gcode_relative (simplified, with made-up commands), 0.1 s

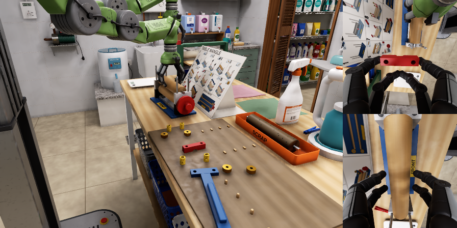R 556 139 129, 0 1 -100, -100 -4 0, 58, tips 19 -37 147, 18 37 147, -18 37 147, -18 -37 147. L 626 290 302, 0 0 -100, -100 -3 0, 74, tips 18 44 146, 18 -46 147, -18 -5 147, -18 5 147. Base. Camera 147 -877 443, 34 85 -40, 93 -38 -1

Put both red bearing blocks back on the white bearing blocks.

T1 G91 G1 X-0.3 Y-0.4 Z11.6 A0.0 B0.0 C0.0 S58.5
T2 G91 G1 X0.0 Y0.0 Z0.0 A0.0 B0.0 C0.0 S59.2
